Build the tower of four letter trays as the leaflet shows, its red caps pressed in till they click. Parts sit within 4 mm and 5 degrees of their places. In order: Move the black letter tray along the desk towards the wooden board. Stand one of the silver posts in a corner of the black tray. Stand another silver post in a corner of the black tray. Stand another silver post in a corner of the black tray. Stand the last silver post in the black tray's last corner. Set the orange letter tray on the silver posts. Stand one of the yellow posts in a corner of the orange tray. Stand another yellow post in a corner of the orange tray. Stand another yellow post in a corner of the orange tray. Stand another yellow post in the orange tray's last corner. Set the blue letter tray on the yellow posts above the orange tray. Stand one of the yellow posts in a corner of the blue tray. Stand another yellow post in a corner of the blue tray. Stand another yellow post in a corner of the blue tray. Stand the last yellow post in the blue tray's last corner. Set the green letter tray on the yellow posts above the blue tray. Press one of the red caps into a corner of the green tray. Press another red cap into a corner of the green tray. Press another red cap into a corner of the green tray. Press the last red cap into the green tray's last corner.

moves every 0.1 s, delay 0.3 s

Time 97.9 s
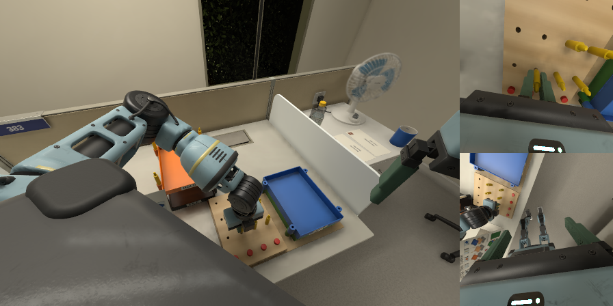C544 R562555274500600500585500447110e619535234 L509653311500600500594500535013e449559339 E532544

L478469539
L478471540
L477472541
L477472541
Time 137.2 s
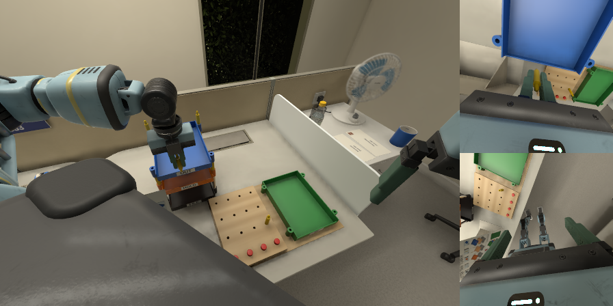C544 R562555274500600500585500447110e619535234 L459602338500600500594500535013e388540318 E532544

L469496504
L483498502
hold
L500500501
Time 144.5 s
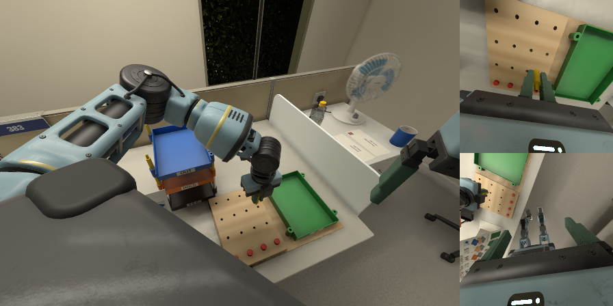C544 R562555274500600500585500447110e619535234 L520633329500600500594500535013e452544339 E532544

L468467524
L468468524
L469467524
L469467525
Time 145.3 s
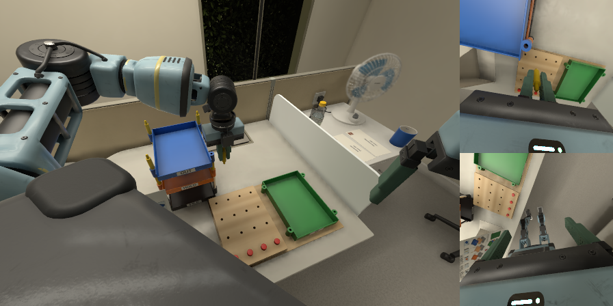C544 R562555274500600500585500447110e619535234 L493604350500600500594500535013e419533335 E532544

hold
L500501500499500500500
hold
L500500500
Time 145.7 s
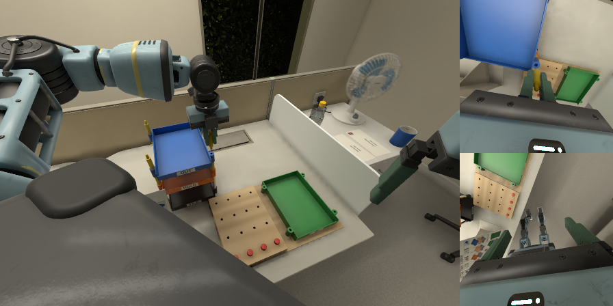C544 R562555274500600500585500447110e619535234 L484597357500600500594499535013e412531332 E532544

L500501500
L500510501
L499519501
L500521501
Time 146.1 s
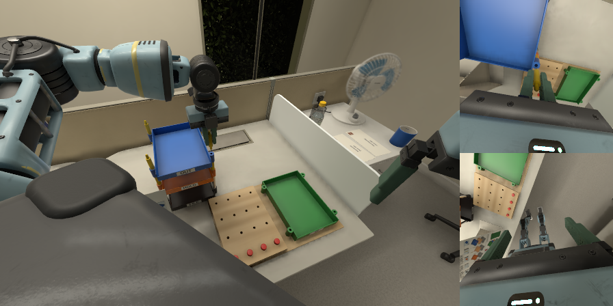C544 R562555274500600500585500447110e619535234 L484597357501600499594500535013e412531332 E532544

L500518500
L500511500
hold
hold
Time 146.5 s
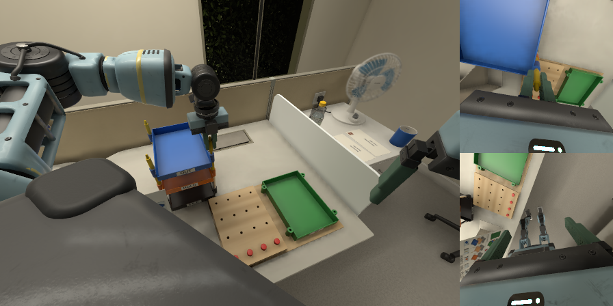C544 R562555274500600500585500447110e619535234 L484603357500600499594500535013e412534333 E532544

hold
L500502500499500500513
hold
L500501500
hold
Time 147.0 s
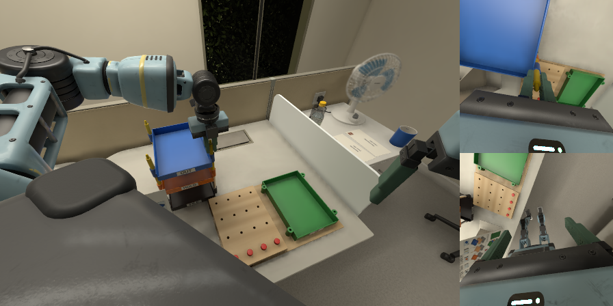C544 R562555274500600500585500447110e619535234 L484606358500600499594500535013e413535333 E532544

L500497500
L500487500e498492498
L500474500e498488497
L504460499500500500503e500485497
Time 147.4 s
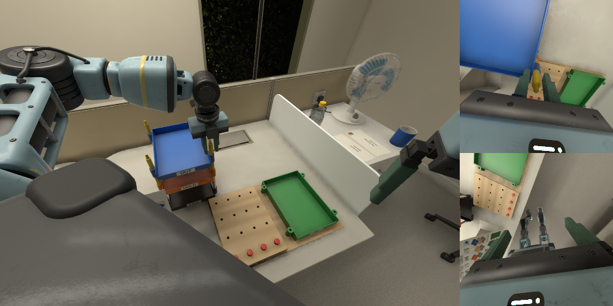C544 R562555274500600500585500447110e619535234 L484606357500600499594500535026e413535333 E532544

L510455497e505483498
L526470493e522484504
L542490490e535487508
L545515490
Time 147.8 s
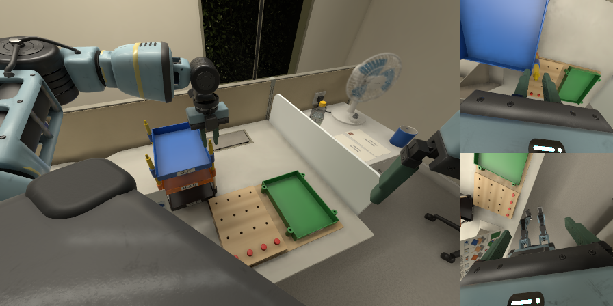C544 R562555274500600500585500447110e619535234 L484595357501600499594500535026e412530332 E532544

L540531491501500500500
L534542492
L531544493
L531545494e534517506
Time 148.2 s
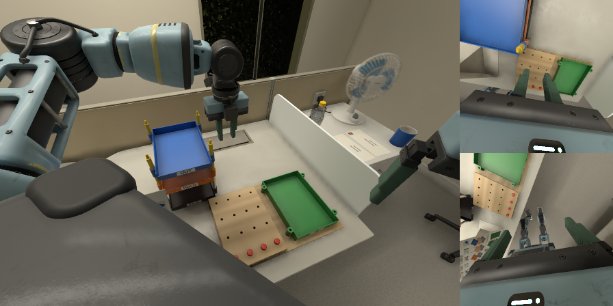C544 R562555274500600500585500447110e619535234 L499590354500600499594500535029e425526335 E532544

L531546493e535518504
L530545493501500500500e535521502
L530544494e536524500
L530545494e536526498
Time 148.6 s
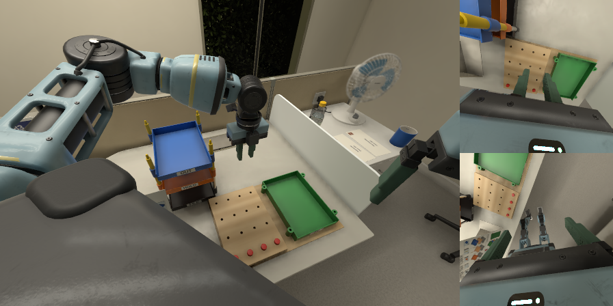C544 R562555274500600500585500447110e619535234 L514609350500600499594500535029e441533338 E532544

L530546493e536528495
L530544493e536529492
L530543493e535530489
L524538494e530528488
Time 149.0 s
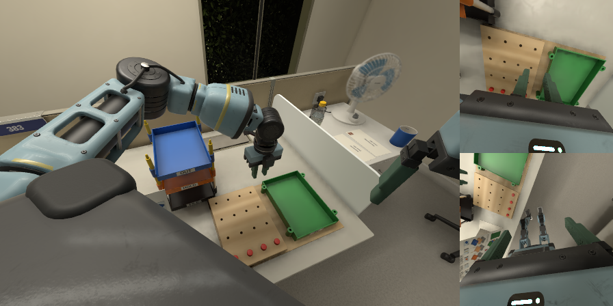C544 R562555273500600500585500447110e619535234 L527629347500600500594500535029e457544338 E532544

L517529496
L509516499
hold
hold
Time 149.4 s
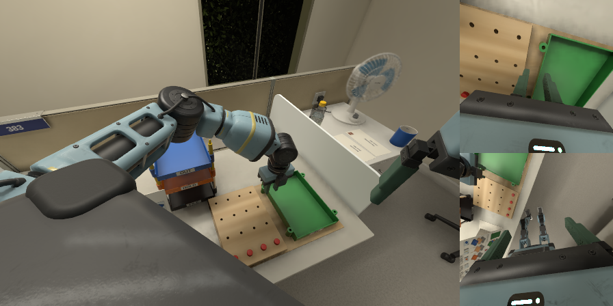C544 R562555273500600500585500447110e619535234 L539648344500600500594501535029e472557334 E532544

L500499500
hold
hold
L500514500500501500493
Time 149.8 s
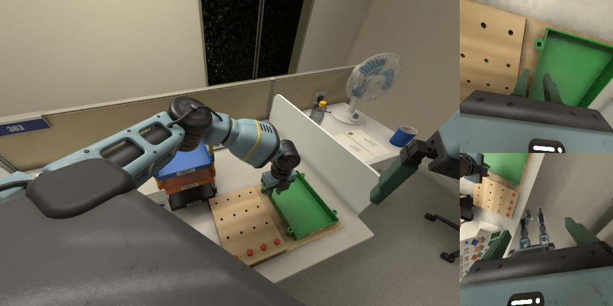C544 R562555274500600500585500447110e619535234 L541652344500600500594500535029e475560332 E532544

L501527500500501500489
L501529500
L501522500
L500513500
hold
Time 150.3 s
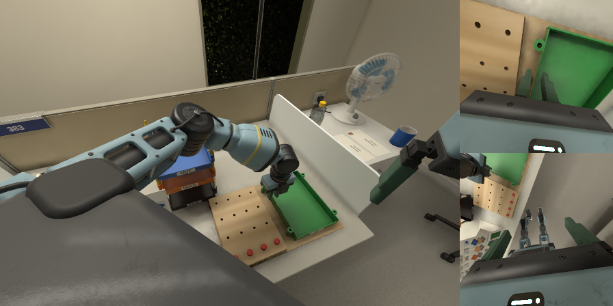C544 R562555274500600500585500447110e619535234 L541658344500600500594500535018e476564331 E532544

hold
L500500500
L500500500500500500482
hold
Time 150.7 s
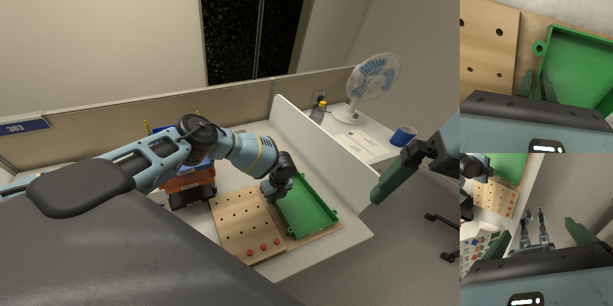C544 R562555274500600500585500447110e619535234 L542664344500600500594500535018e478569329 E532544

hold
L500500500
L499498500
L498487500
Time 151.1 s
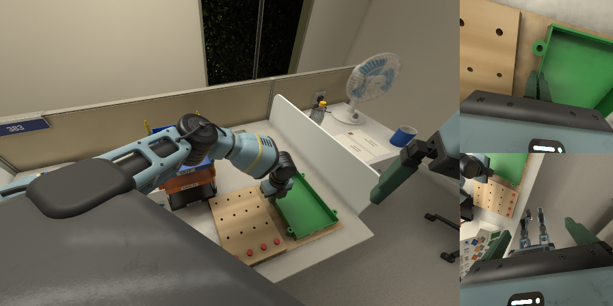C544 R562555274500600500585500447110e619535234 L542664344500600500594500534003e478569329 E532544

L496473502e491477510
L487460505
L477454506
L471452508
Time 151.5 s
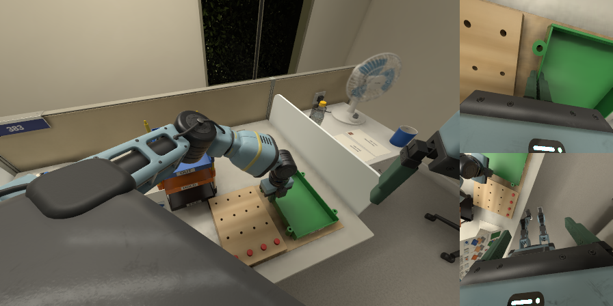C544 R562555274500600500585500447110e619535234 L541660344500600500594500534003e477567330 E532544

L467454509e461466512
L466455510500500500500e460467509
L466455510e459471505
L465456509e458474502
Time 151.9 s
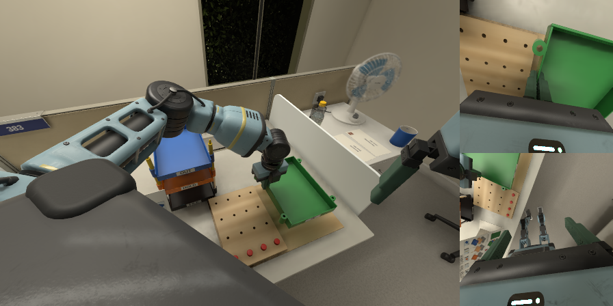C544 R562555273500600500585500447110e619535234 L531641347500600500594500534003e465553337 E532544

L466454510e458474499
L465456509e459477497
L466455510
L466454510
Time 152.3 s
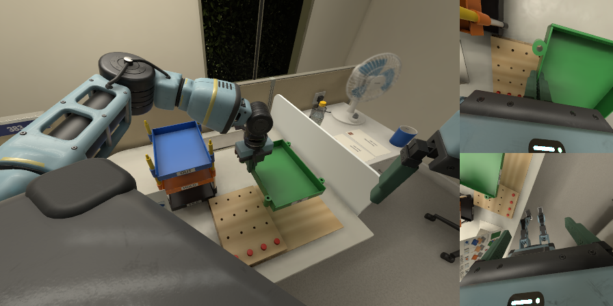C544 R562555274500600500585500447110e619535234 L516621351500600501594500534003e448540339 E532544

L465455510
L461459510
L457464512e461490487
L453474514e461496486
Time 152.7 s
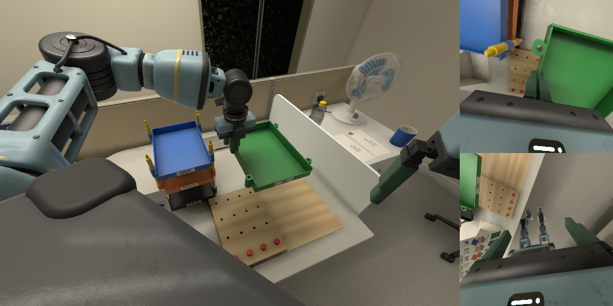C544 R562555274500600500585500447110e619535234 L501602355500600501594500534003e430531337 E532544

L449483515e460504485
L447492515500499500500e461508484
L446497516
L445500515
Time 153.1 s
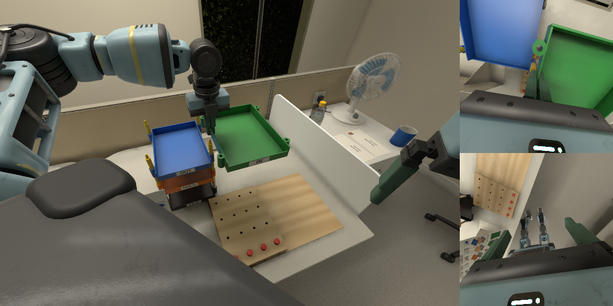C544 R562555273500600500585500447110e619535234 L484589360500600501594500534003e413527332 E532544

L446498516
L446500515
L447500515
L456501512
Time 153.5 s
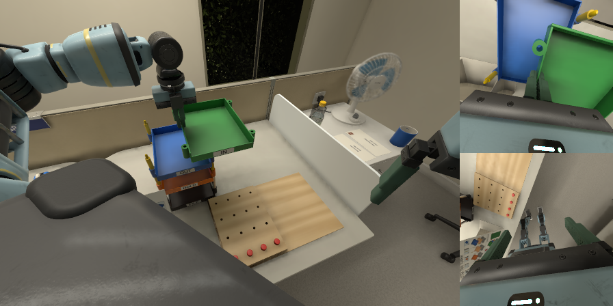C544 R562554273500600500585500447110e619535234 L461587367499600501594500534003e397532324 E532544

L467502510
L482502505
L495500502499500499500
L500499500
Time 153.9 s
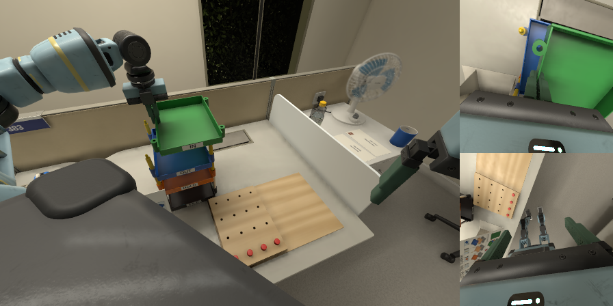C544 R562554273500600500585500447110e619535234 L439587373500600501594500534003e386539317 E532544

hold
hold
hold
hold
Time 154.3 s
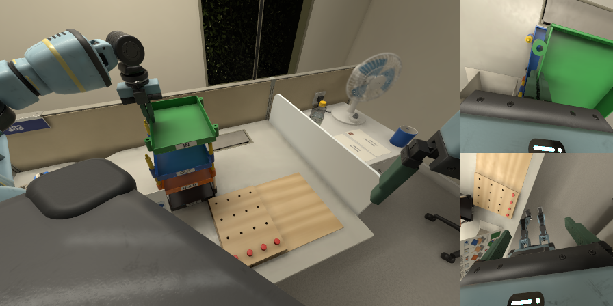C544 R562555273500600500585500447110e619535234 L433588374500600500594500534003e385540316 E532544

L501499499
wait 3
L493501498
L486503497501500498500
L487506497
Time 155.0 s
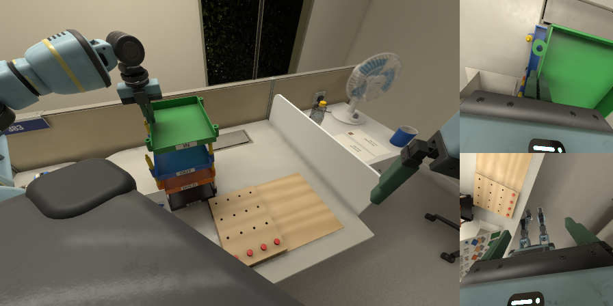C544 R562555273500600500585500447110e619535234 L434588374500600500594500534003e385540316 E532544

L493508498
L498510499
L500510500
L500511500
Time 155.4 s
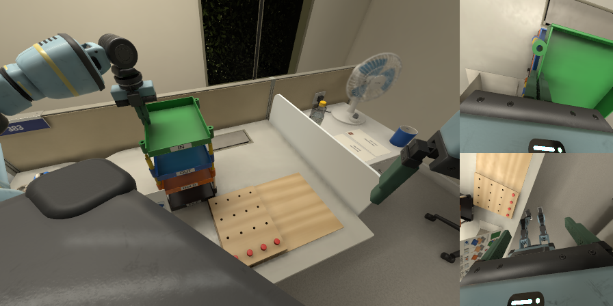C544 R562555273500600500585500447110e619535234 L430589373501600501594499534003e382542313 E532544

L500511500
L500507500
hold
hold
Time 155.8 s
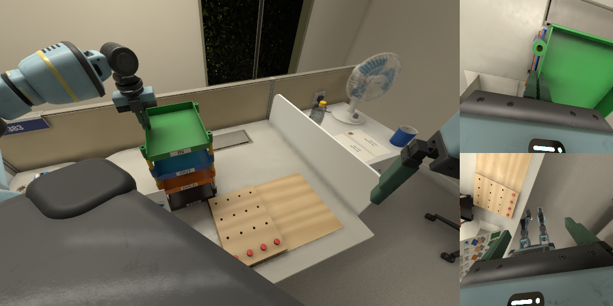C544 R562555273500600500585500447110e619535234 L429593373501600501594499534003e381543312 E532544

hold
L500502500500500500513
hold
hold
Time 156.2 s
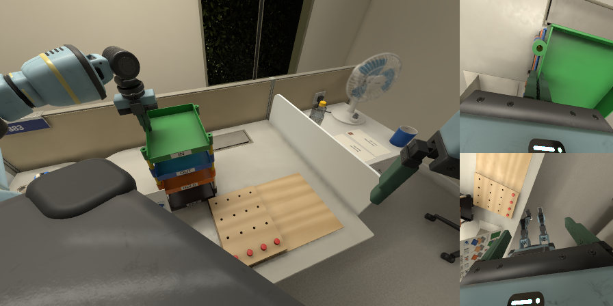C544 R562555273500600500585500447110e619535234 L429596373501600501594499534003e381544312 E532544

hold
L500498500500500500506
L500487500
L500474500500500500513
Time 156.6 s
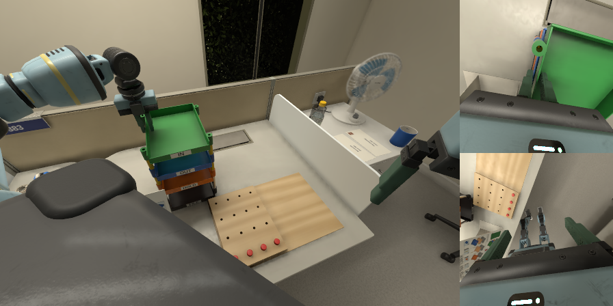C544 R562555273500600500585500447110e619535234 L429596373500600501594499534016e381544312 E532544

L501462498e501489502
L504458494
L517472481
L530492467
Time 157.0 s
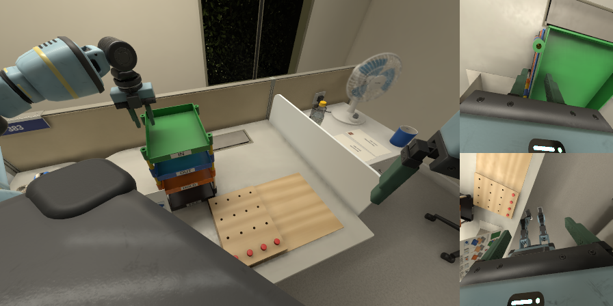C544 R562555273500600500585500447110e619535234 L429589373500600501594499534035e382543313 E532544

L535499461
L536500460
L537501460
Re500500501 L537501460e507490506
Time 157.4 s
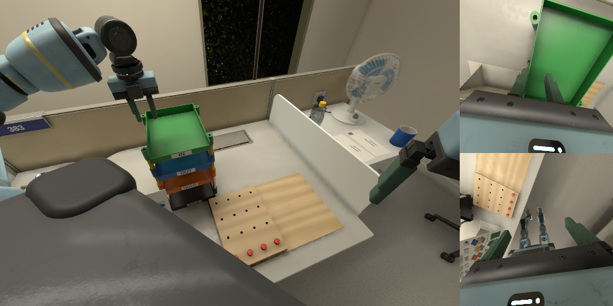C544 R562555274500600500585500447110e619535234 L436579366500600501594499534035e382540313 E532544

L537501460500499499500
L536502460
L534512463
L531524468
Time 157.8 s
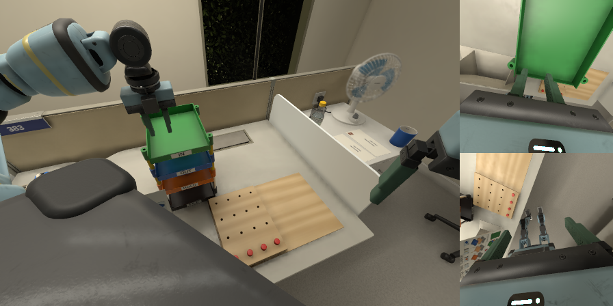C544 R562555274500600500585500447110e619535234 L453579346500600501594500534035e384538314 E532544

L528534471
L526539473e521495515
L525541474
L524541474
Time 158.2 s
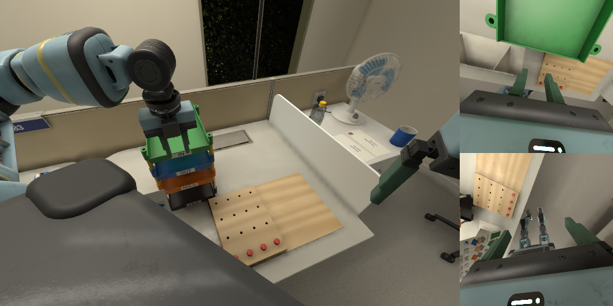C544 R562555273500600500585500447110e619535234 L467586330500600501594499535035e390534319 E532544

L524542474
L525541475
L524541475e543508520
L524542475e547512518
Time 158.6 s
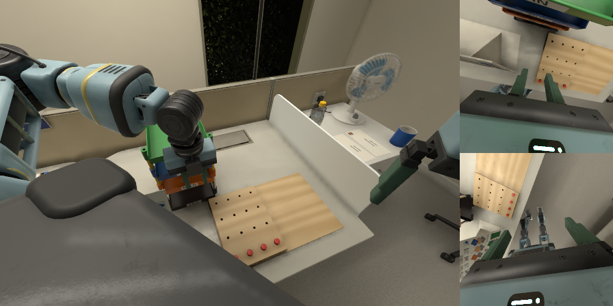C544 R562555274500600500585500447110e619535234 L477601320500600501594500535035e402533327 E532544

L524542475e549519515
L524541475e549524512
L523542474e548529508
L523542475e546532503
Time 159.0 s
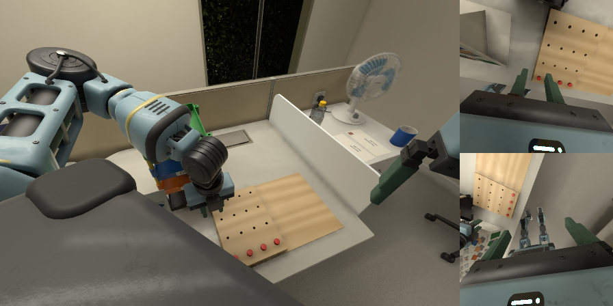C544 R562554273500600500585500447110e619535234 L488622307500600500594500535035e421537336 E532544

L523540475e544533499
L521540476500500499500e540535495
L515537484
L508529493
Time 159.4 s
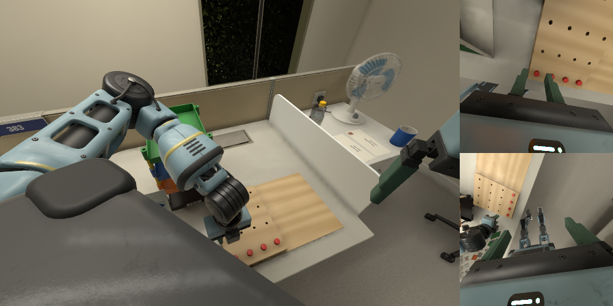C544 R562555274500600500585500447110e619535234 L497638298500600500593500536035e443549340 E532544

L502517498
hold
hold
hold
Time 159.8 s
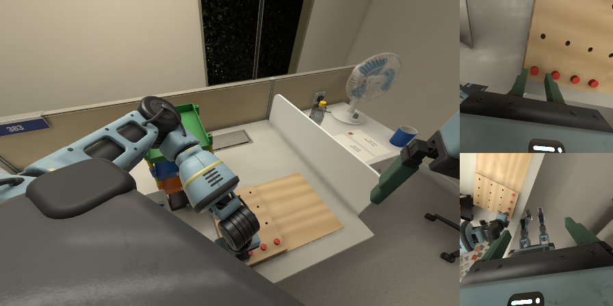C544 R562555274500600500585500447110e619535234 L504654290500600500593500536035e455562338 E532544

hold
L498509499
L497517497
L498514497
L500507499
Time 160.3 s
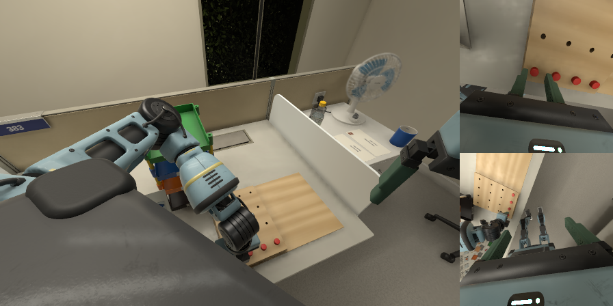C544 R562555274500600500585500447110e619535234 L504655290501600500593499536035e455563337 E532544

hold
hold
L500501500500500500465
hold
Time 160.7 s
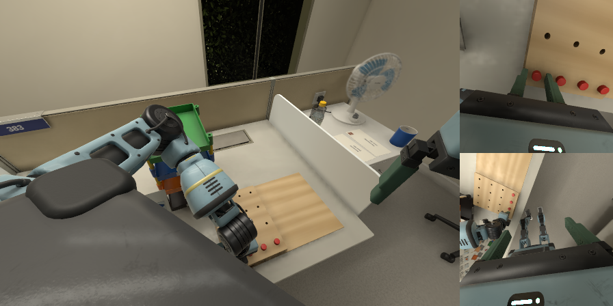C544 R562555274500600500585500447110e619535234 L503660290500600500593500536034e455567337 E532544

hold
hold
L499500500
L499491500
L498479501
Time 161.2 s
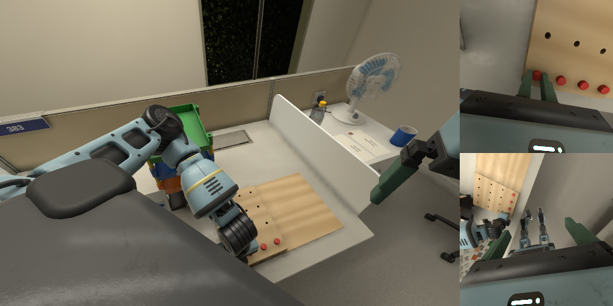C544 R562555274500600500585500447110e619535234 L503660289500600500593500536017e456567336 E532544

L495467506
L489460512e481467507
L483458519
L479459524
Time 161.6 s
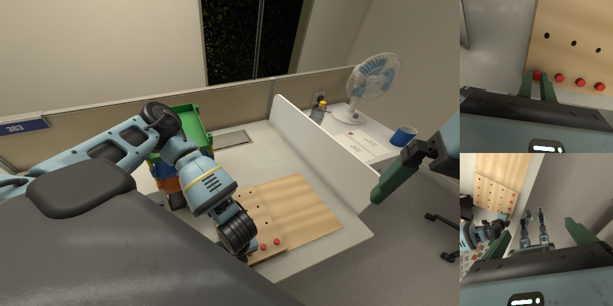C544 R562555274500600500585500447110e619535234 L503656290500600500593500536016e454564337 E532544

L477459527
L476460528500500501500
L476461527
L476460527
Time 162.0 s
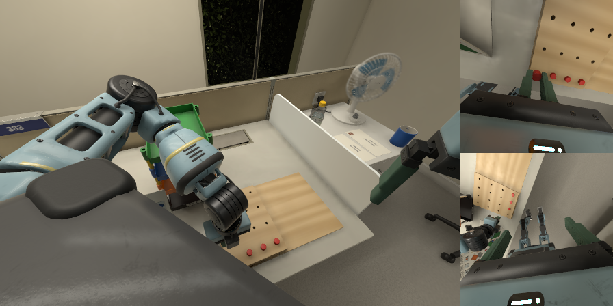C544 R562555273500600500585500447110e619535234 L496638297501600500593499536016e441549340 E532544

L476460528e453479483
L476460528e457483480
L476460528500500501500
L476460528
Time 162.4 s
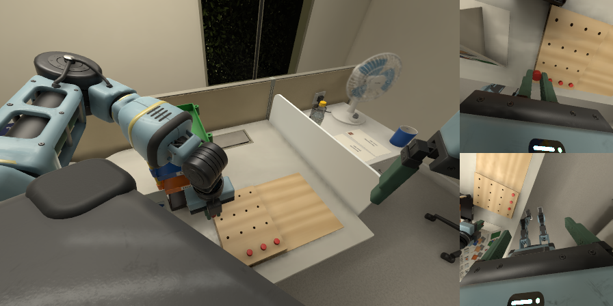C544 R562555273500600500585500447110e619535234 L486620309501600500593499536016e419538335 E532544

L476462527
L476461527
L475462528500500501500
L474465530
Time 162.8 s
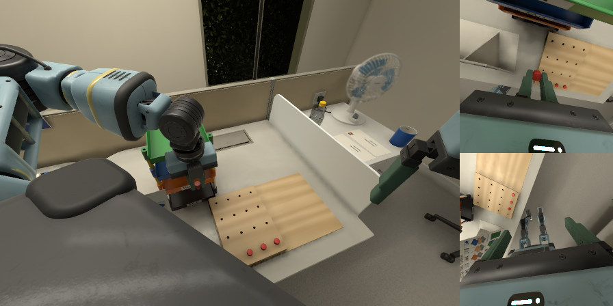C544 R562555274500600500585500447110e619535234 L477605321501600500594499535016e400533326 E532544

L472471534
L469478537
L467487539
L466494540500500501500
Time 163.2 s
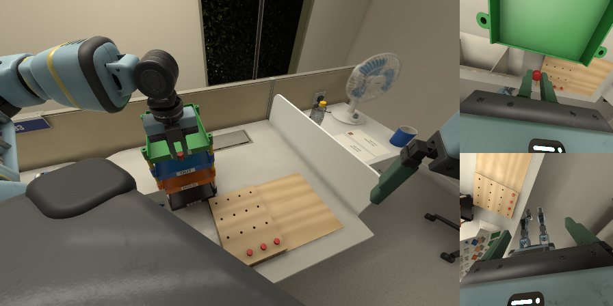C544 R562555274500600500585500447110e619535234 L465586335501600500594499535016e390535319 E532544

L465498541e494504495
L465499541e496502497
L465500541e499500500
L466501541e502499503
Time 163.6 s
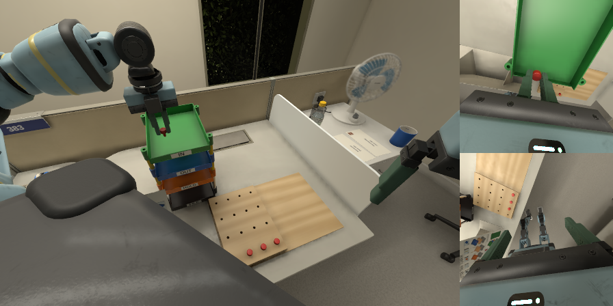C544 R562555274500600500585500447110e619535234 L451580351500600500594500535016e385538315 E532544

L466499542e505496504
L467499541
L472500534
L479500526
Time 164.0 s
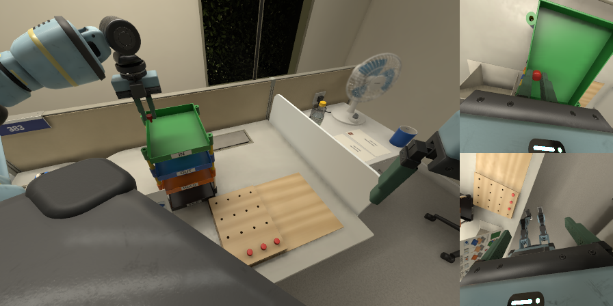C544 R562555274500600500585500447110e619535234 L435579369500600500594500535016e384538314 E532544

L489500515500500500500
hold
hold
hold
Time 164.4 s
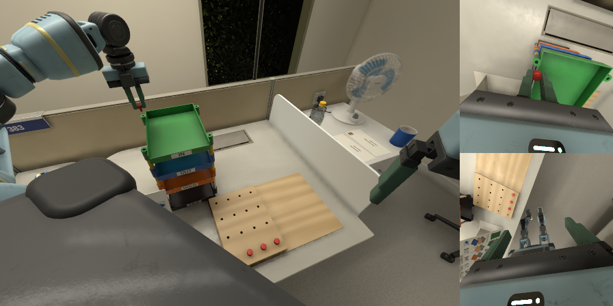C544 R562555274500600500585500447110e619535234 L423579384500600500594500535016e387537317 E532544

L500509501
L500517501
L499518500
L500515500
